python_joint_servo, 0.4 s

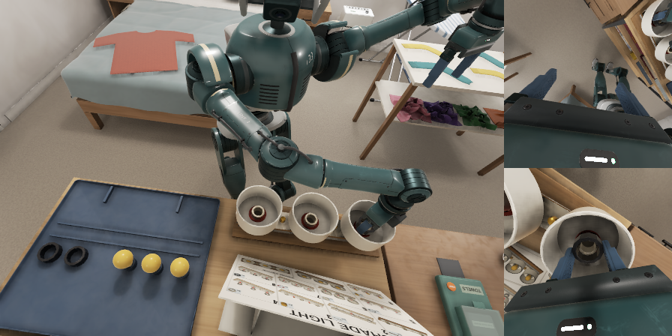R joints 85 -8 -86 48 -98 91 -133, 539 67 103, 1 -2 -100, -15 99 -2, 51. L joints 149 62 -112 101 -57 115 -139, 350 331 402, 0 0 -100, 0 -100 0, 110. Torso joints 431. Base. Camera 609 -397 736, -50 31 -81, 45 89 7
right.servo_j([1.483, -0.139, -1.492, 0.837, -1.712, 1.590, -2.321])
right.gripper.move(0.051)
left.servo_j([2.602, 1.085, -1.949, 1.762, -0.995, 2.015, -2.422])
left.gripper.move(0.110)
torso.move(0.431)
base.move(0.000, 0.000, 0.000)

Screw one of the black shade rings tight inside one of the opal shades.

right.servo_j([1.468, -0.130, -1.478, 0.853, -1.738, 1.588, -1.396])
right.gripper.move(0.042)
left.servo_j([2.601, 1.082, -1.949, 1.758, -0.995, 2.015, -2.423])
